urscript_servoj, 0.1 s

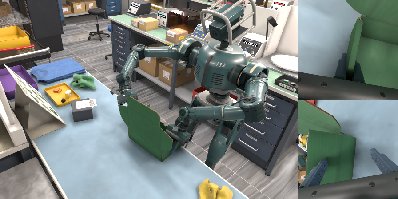R joints 73 60 -84 98 -67 44 6, 519 -178 946, 27 69 -67, 38 -72 -58, 100. L joints 98 28 -121 110 -121 63 99, 487 108 879, 44 4 -90, 9 -100 0, 9. Torso joints 399. Base. Camera 1119 633 1726, -56 -62 -56, -76 65 4
servoj([1.2793, 1.0454, -1.4640, 1.7039, -1.1680, 0.7727, 0.0967]) # right
rq_move(23) # right
servoj([1.7159, 0.4854, -2.1056, 1.9131, -2.1195, 1.1072, 1.7351]) # left
rq_move(234) # left
set_torso([0.399])
set_base([0.000, 0.000, 0.0000])

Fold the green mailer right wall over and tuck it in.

servoj([1.2946, 1.0050, -1.5007, 1.7395, -1.2582, 0.7224, 0.2066]) # right
rq_move(59) # right
servoj([1.7134, 0.4852, -2.1072, 1.9129, -2.1311, 1.1078, 1.7457]) # left
rq_move(254) # left
set_base([0.000, 0.000, 0.0001])
